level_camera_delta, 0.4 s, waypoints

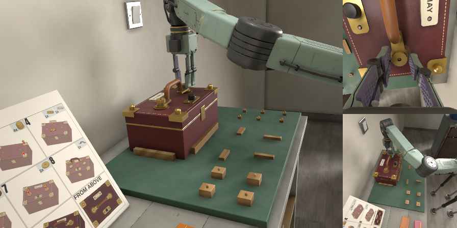R 21 242 985, 0 100 0, -82 0 58, 32. Camera 1223, -3 34 94, 100 8 0

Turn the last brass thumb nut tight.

R533471505500500500538
